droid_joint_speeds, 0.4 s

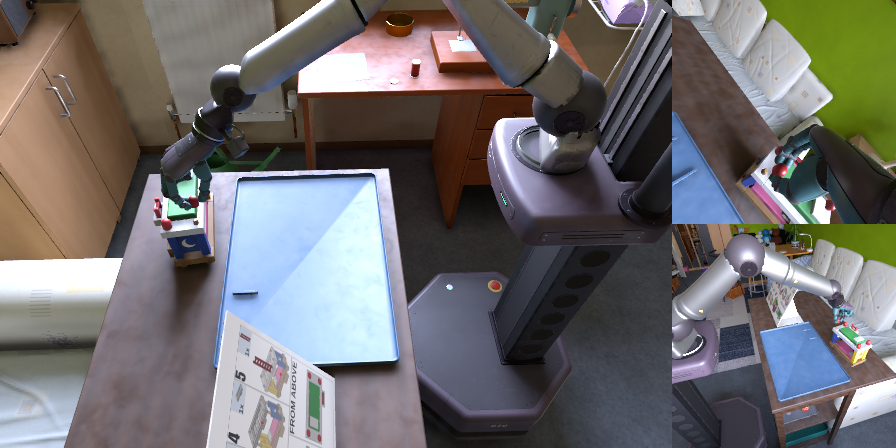R joints 16 54 28 69 -10 24 -22, 742 54 191, 3 2 -100, 92 39 4, 14, tips 15 31 125, 24 60 126, 7 60 125, -10 41 64, -21 40 58. Torso joints 740. Base. Camera 478 681 872, -1 -63 -77, -100 2 -1

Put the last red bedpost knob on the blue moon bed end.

[-0.02, 0.09, -0.02, -0.01, -0.01, -0.08, -0.01, 0.86, -0.001, -0.002, -0.001, 0.001, 0.004, -0.001, 0.000, 0.000, 0.000, 0.000, 0.000, 0.000, 0.000, 0.000, 0.000, 0.000, 0.000, 0.000, 0.000]
